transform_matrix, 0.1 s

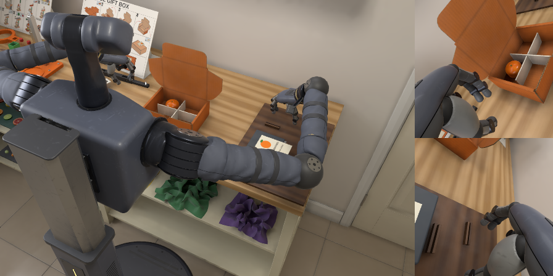R 604 -340 925, 19 -7 -98, 35 94 0, 75, tips 15 2 125, 24 91 125, 7 92 125, -10 40 66, -21 39 60. L 463 258 973, 12 -8 -99, -81 57 -14, 31, tips 15 -24 124, 24 -70 125, 7 -70 125, -10 -40 66, -21 -39 60. Base. Camera -452 -531 1815, 65 31 -70, 45 -89 2
right matrix: -0.916 0.352 0.191 0.604 0.344 0.936 -0.075 -0.340 -0.206 -0.003 -0.979 0.925; gripper: 0.075; thumb: 0.015 0.002 0.125; index: 0.024 0.091 0.125; middle: 0.007 0.092 0.125; ring: -0.010 0.040 0.066; little: -0.021 0.039 0.060
left matrix: -0.574 -0.811 0.116 0.463 -0.819 0.569 -0.080 0.258 -0.001 -0.141 -0.990 0.973; gripper: 0.031; thumb: 0.015 -0.024 0.124; index: 0.024 -0.070 0.125; middle: 0.007 -0.070 0.125; ring: -0.010 -0.040 0.066; little: -0.021 -0.039 0.060
base: 0.000 0.000 0.000

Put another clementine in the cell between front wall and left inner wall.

right matrix: -0.919 0.352 0.180 0.622 0.345 0.936 -0.070 -0.389 -0.193 -0.002 -0.981 0.920; index: 0.023 0.091 0.125
left matrix: -0.574 -0.811 0.115 0.463 -0.819 0.569 -0.080 0.258 -0.001 -0.140 -0.990 0.973; gripper: 0.030; middle: 0.006 -0.070 0.125
